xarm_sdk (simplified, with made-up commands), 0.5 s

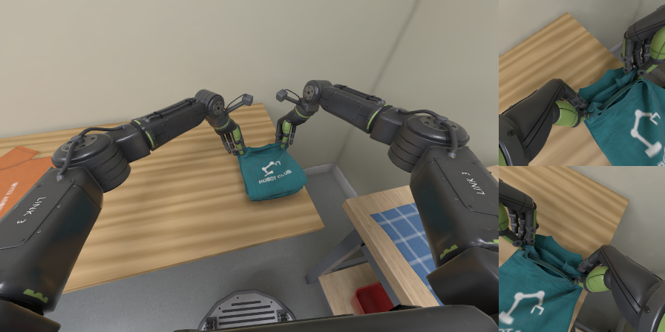R 610 -167 88, -44 22 -87, 89 22 -39, 3, tips 15 37 126, 21 54 126, 4 56 126, -13 47 121, -27 49 109. L 594 -24 86, -41 -30 -86, -91 10 40, 0, tips 15 -38 125, 23 -51 126, 5 -49 124, -12 -47 122, -28 -49 109. Base. Head -5 50. Camera 101 -8 591, 64 -6 -77, -9 -100 0
right.set_servo_cartesian([610.3, -166.5, 88.4, -155.9, -17.2, 96.6])
right.set_gripper_position(24)
right.move_thumb(14.6, 37.3, 125.6)
right.move_index(21.2, 54.4, 126.5)
right.move_middle(3.6, 55.7, 126.2)
right.move_ring(-12.8, 47.2, 121.4)
right.move_little(-27.4, 48.7, 109.4)
left.set_servo_cartesian([593.7, -23.6, 86.4, 155.4, -18.3, -87.8])
left.set_gripper_position(0)
left.move_thumb(15.4, -38.0, 124.9)
left.move_index(23.0, -50.6, 125.8)
left.move_middle(4.7, -49.3, 124.5)
left.move_ring(-12.5, -47.0, 121.7)
left.move_little(-27.5, -49.0, 109.1)
base.move(0.0, 0.0, 0.0)
head.move(-5.0, 50.0)

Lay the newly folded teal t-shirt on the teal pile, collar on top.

right.set_servo_cartesian([612.4, -166.4, 87.5, -157.1, -16.7, 95.9])
right.set_gripper_position(0)
right.move_thumb(17.7, 66.0, 113.8)
right.move_index(19.8, 39.3, 120.1)
right.move_middle(4.4, 47.6, 122.5)
right.move_ring(-12.5, 47.5, 121.8)
right.move_little(-27.2, 49.3, 109.4)
left.set_servo_cartesian([598.2, -23.0, 85.7, 156.5, -17.9, -89.0])
left.move_thumb(17.5, -63.9, 113.9)
left.move_index(19.5, -37.0, 120.2)
left.move_middle(4.4, -45.0, 122.1)
left.move_ring(-12.5, -47.2, 121.7)
left.move_little(-27.5, -49.2, 109.1)
base.move(-0.1, 0.1, 0.0)
head.move(-5.1, 49.9)
